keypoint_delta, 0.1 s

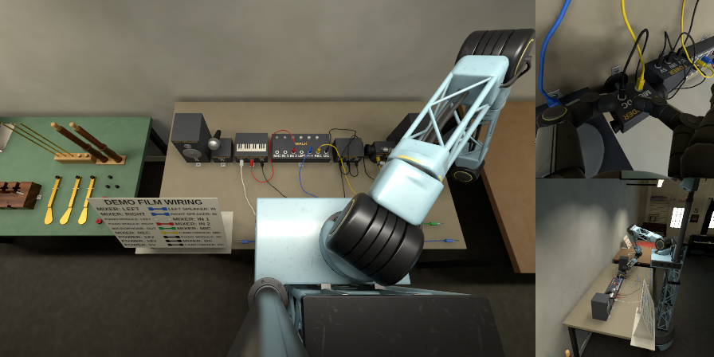R 588 1014 474, -52 74 43, -82 -57 -1, 19, tips 0 -22 158, 30 124 157, 0 20 160, -30 124 158. Base. Head 0 69. Camera 1105, 0 93 36, 100 0 0

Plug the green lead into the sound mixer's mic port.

R516471484502503495508510496t500500500i500500500m500501500r500500500 B500500500 E500499
